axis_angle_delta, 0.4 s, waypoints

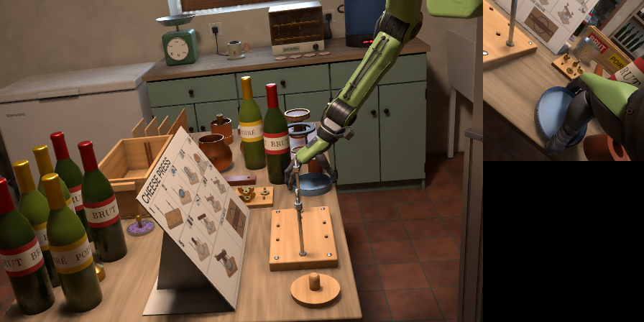R 190 -451 776, 0 0 -100, 94 -33 0, 96, tips 16 -19 119, 21 110 122, 3 110 124, -13 106 122. Base. Camera 851 732 1408, -33 -87 -37, -91 40 -12

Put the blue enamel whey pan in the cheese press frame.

position: 0.2 -0.1 0.5; rotation: -0.37 -0.21 0.90 1.1; thumb: -0.3 1.1 0.3; index: -0.1 -1.1 0.3; middle: 0.1 -1.2 0.2; ring: 0.1 -0.6 0.1
